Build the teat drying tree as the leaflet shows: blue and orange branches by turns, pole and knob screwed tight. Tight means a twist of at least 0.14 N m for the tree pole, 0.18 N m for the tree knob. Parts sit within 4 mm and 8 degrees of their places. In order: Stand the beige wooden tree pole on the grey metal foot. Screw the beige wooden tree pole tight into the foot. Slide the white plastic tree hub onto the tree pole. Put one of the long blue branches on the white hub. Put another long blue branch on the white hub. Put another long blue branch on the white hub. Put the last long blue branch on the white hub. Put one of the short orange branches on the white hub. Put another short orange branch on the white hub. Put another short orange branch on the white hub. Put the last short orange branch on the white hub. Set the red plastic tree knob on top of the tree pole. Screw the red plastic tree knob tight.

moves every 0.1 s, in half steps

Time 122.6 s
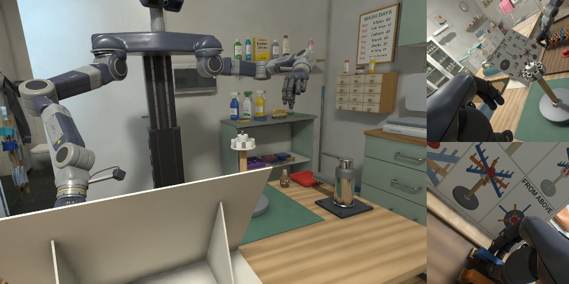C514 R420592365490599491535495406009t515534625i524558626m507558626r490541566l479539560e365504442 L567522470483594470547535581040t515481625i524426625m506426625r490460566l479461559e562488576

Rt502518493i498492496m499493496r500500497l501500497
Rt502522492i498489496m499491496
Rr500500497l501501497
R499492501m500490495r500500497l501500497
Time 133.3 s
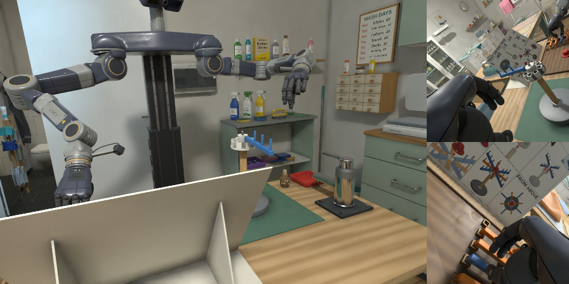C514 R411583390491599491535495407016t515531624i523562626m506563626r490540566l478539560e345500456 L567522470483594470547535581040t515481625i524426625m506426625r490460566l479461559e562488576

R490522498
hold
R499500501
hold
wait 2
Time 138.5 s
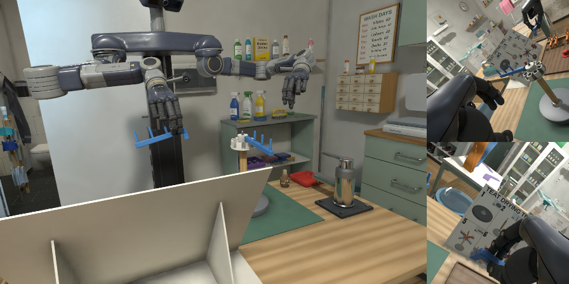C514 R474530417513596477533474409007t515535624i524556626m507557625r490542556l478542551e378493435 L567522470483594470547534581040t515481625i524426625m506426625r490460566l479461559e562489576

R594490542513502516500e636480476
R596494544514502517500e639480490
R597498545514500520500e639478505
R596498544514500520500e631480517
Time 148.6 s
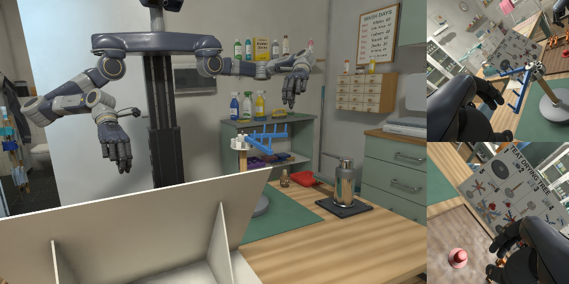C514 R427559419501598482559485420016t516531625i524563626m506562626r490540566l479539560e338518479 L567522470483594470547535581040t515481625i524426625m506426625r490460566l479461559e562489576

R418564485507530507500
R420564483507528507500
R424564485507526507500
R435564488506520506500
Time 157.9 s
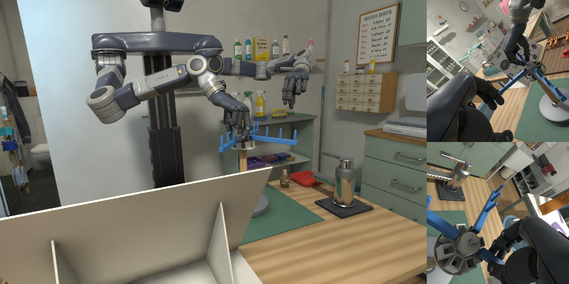C514 R515540426499599486590495456007t515536624i523557626m506558625r490542556l478542551e416512441 L567522470483594470547535581040t515481625i524426625m506426625r490460566l479461559e562488576

R510500493500464497500
R510498496501464499500
R510498496500464500500
R511498497500464500500
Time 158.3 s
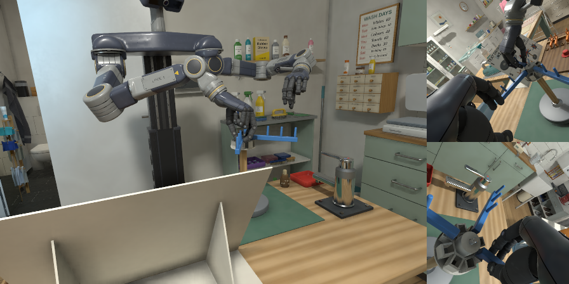C514 R518541425503599486598495482007t515536624i523557626m506558625r490542556l478542551e415511439 L567522470483594470547535581040t515481625i524426625m506426625r490460566l479461559e562489576

R513498499500466500500
R513498499499466499500
R513498499499464499500
R511498500500464497500
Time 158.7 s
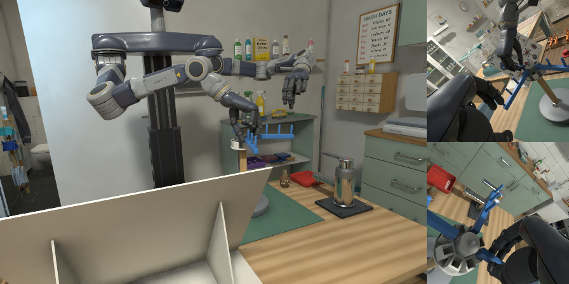C514 R521540425507599487599494509007t515536624i523557626m506558625r490542556l478542551e418509440 L567522470483594470547535581040t515481625i524426625m506426625r490460566l479461559e562489576

R510498502500464500500
R510498502500466500500
R510498502499472499500
R504498501499484499500e514486500
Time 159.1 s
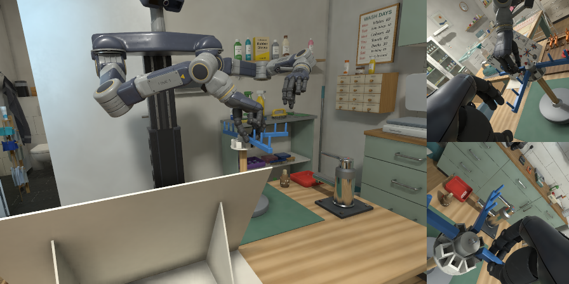C514 R524541425510599489595494531007t515536624i523557626m506558625r490542556l478542551e422508441 L567522470483594470547535581040t515481625i524426625m506426625r490460566l479461559e562489576

hold
R497498500500500500500
hold
hold
Rt501514495i499492497m500493496
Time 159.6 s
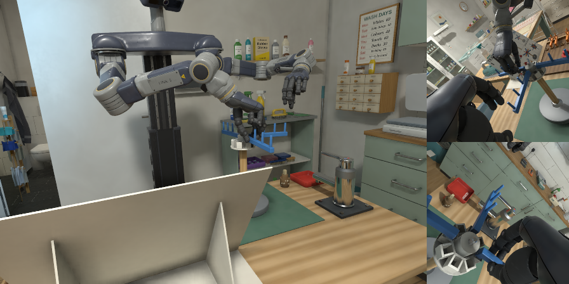C514 R524540425510599490594494532007t515536624i523557626m506558625r490542556l478542551e423506440 L567522470483594470547535581040t515481625i524426625m506426625r490460566l479461559e562488576

Rt500505499i500497499m500497499
Rt500499500i500501500m500501500
Rt500498500i499502500m500502500
Rt500497500i499503500m500504500
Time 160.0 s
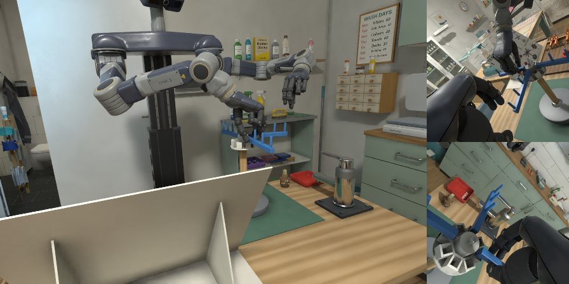C514 R524540425510599489595494532011t515533625i523559626m506560625r490542556l478542551e423506440 L567522470483594470547535581040t515481625i524426625m506426625r490460566l479461559e562488576

Ri500503500
R496498501i500503500m500501500
Rr500498503l500499501
Rm499500500r500498506l501498505
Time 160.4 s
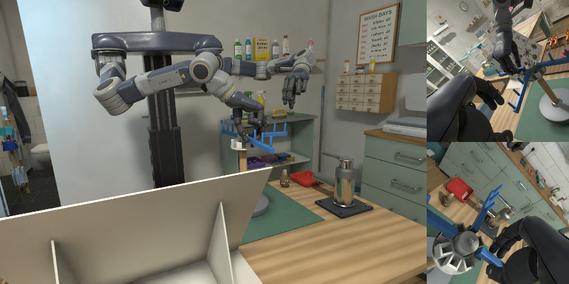C514 R524540425510599489595494532015t515532625i523562626m506562625r490541558l478541551e423506440 L567522470483594470547535581040t515481625i524426625m506426625r490460566l479461559e562488576

R497488503m500501500r500498505l500499504
R497474503500502500500l501499506
R496452501500510497500r500500502
R489436503500520494500r500500502l501499504
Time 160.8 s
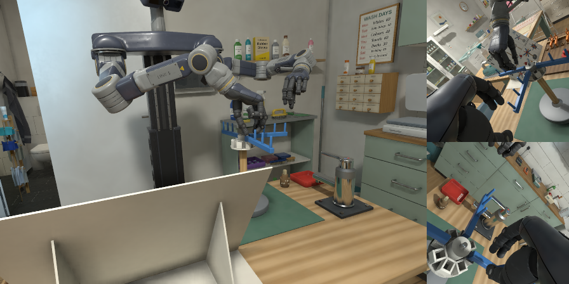C514 R524533425511599489596493527016t515532625i523562626m506563625r490540562l479539558e422504439 L567522470483594470547535581040t515481625i524426625m506426625r490460566l479461559e562488576

R463442505499528490500r500500502l500500502
R432460508500532489500r500500502
R407482510500532489500r500500502e401536493
R395496513500534489500r500500502e395544504
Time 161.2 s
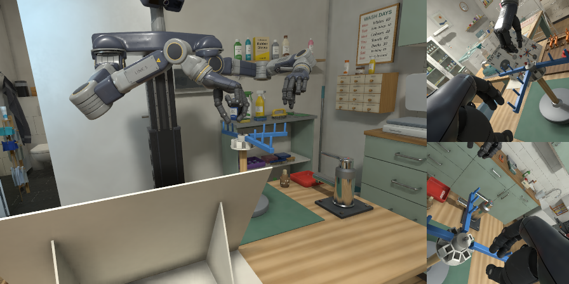C514 R509526426516598485599484504016t515532625i523563626m506563625r490540565l479539559e407508437 L567522470483594470547535581040t515481625i524426625m506426625r490460566l479461559e562488576

R391502514500534489500e398552519
R391504514500532489500e403554533
R394506514500532489500e409554544
R392506513502534490500e416554554
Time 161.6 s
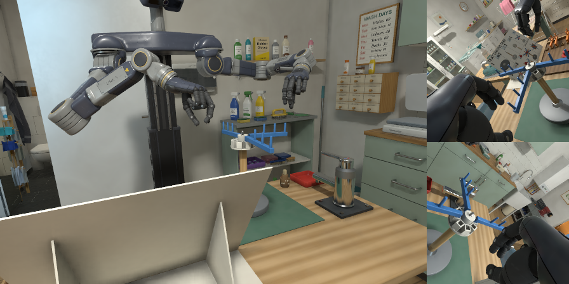C514 R486526429521596480594475479016t515532625i523563626m506563625r490540566l479539559e385520444 L567522470483594470547535581040t515481625i524426625m506426625r490460566l479461559e562488576

R391512511502534493500e423556564
R392518507503532494500e430556574
R398530502503532497500e440554584
R402544497504532501500e451550593
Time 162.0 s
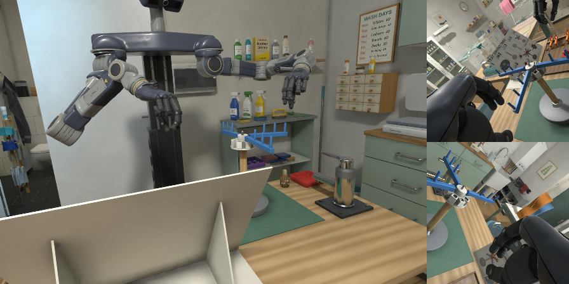C514 R463531430520595476585471456016t515532625i523563626m506563625r490540566l479539559e369533461 L567522470483594470547535581040t515481625i524426625m506426625r490460566l479461559e562489576

R408556495507530507500e462544596
R414562492508528509500e473540596
R415564490508528509500e480534595
R415564490508530509500e485526593
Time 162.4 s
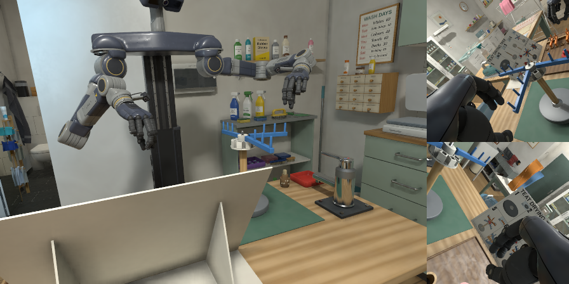C514 R444545428511597478574478436016t515532625i523563626m506563625r490540566l479539559e362542483 L567522470483594470547535581040t515481625i524426625m506426625r490460566l479461559e562489576

R415564490508530509500e486516589
R415564490507530507500e485508582
R414562489507528507500e465488562
R414562489508528509500e439462535
